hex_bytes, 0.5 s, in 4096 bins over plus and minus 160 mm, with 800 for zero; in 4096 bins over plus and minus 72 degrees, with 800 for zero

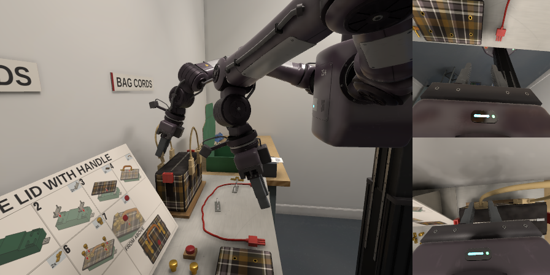R -167 206 758, -41 91 8, 19 0 98, 31. L 123 238 461, 34 94 -7, 21 0 98, 46. Base. Camera 410, -1 21 98, 100 3 0

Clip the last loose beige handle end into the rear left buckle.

83A802849800800800BCF800800800800800800952800800800
